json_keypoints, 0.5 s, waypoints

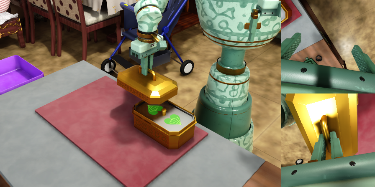R 247 -388 193, -1 -1 -100, 67 -74 0, 11. L 348 -23 356, 0 0 -100, 0 100 0, 110. Base. Camera 1198 -446 750, -82 3 -57, 4 100 -1
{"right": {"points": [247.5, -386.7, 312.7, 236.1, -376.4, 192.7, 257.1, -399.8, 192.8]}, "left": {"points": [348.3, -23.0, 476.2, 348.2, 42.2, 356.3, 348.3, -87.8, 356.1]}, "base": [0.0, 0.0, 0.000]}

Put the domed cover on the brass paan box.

{"right": {"points": [309.6, -315.9, 297.3, 302.8, -308.7, 177.3, 316.4, -323.4, 177.3]}, "left": {"points": [348.2, -22.3, 476.1, 348.1, 42.7, 356.1, 348.1, -87.3, 356.1]}, "base": [-0.1, -0.1, 0.000]}
